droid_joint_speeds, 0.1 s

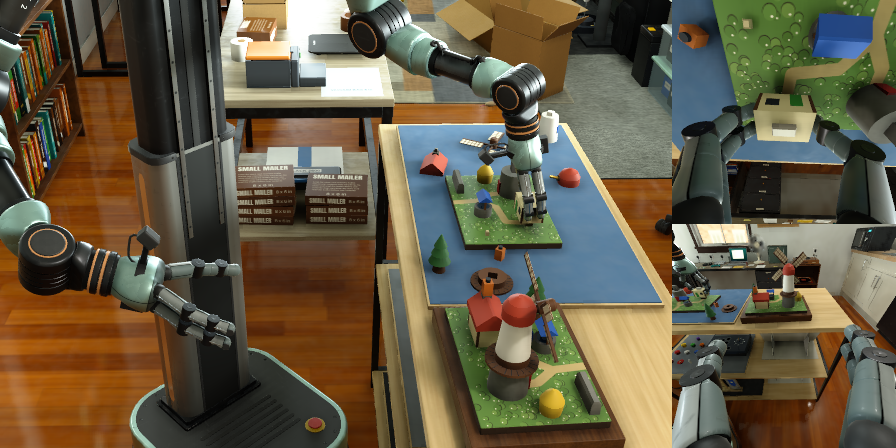R joints -17 40 82 129 -50 -18, 461 -327 190, 65 70 -29, 74 -67 3, 126, tips 0 -75 146, 12 74 147, -12 74 147. L joints 8 12 81 3 -81 -44, 492 356 72, 14 16 -98, -74 68 0, 53, tips 0 35 145, 12 -35 146, -12 -34 147. Torso joints 945. Base. Camera 1186 -832 862, -60 59 -53, 70 72 0

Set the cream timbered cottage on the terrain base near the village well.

[-0.01, 0.00, 0.01, 0.00, 0.01, 0.00, 0.00, 0.000, 0.000, 0.000, 0.000, 0.000, 0.000, 0.000, 0.000, 0.000, -0.03, 0.06, -0.05, 0.11, 0.11, 0.00, 0.70, 0.000, 0.000, 0.000, 0.000, 0.000, 0.000, 0.000, 0.000, 0.000, 0.000, 0.000, 0.000, 0.00]
